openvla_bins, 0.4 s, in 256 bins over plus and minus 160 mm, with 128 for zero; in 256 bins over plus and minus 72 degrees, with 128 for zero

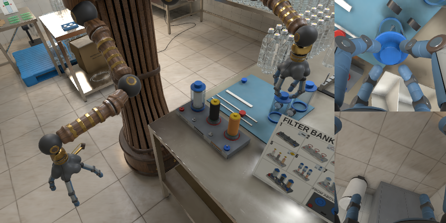R -426 329 1056, 8 72 69, 26 65 -71, 195, tips 0 -110 179, 109 0 179, 0 109 179, -109 0 179. L 574 -98 1086, 8 72 69, 88 -37 29, 52, tips 0 36 179, 35 0 179, 0 -36 179, -36 0 179. Base. Camera 924, -8 -72 -69

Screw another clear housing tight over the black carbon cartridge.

128 128 128 128 128 128 255 128 128 128 128 128 128 128 128 128 128 128 128 129 135 134 128 128 128 68 128 128 128 128 128 128 128 128 128 128 128 128 128 128 128
